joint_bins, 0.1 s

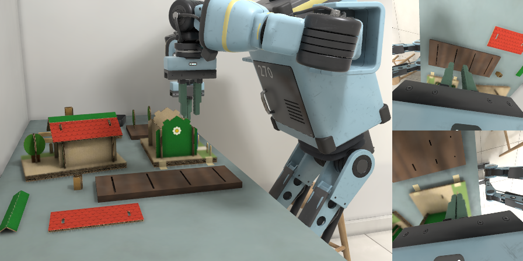R joints 105 47 -94 134 78 -87 -3, 346 -168 74, 0 0 -100, -100 0 0, 1. L joints 112 56 -79 113 93 -99 -32, 456 273 186, -1 0 -100, 100 1 -1, 20. Torso joints 430. Base. Camera 695 1144 361, -27 -93 -24, -96 28 1

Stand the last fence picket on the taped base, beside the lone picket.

126 116 127 125 126 127 137 0 127 128 128 128 128 128 128 46 129 128 128 128
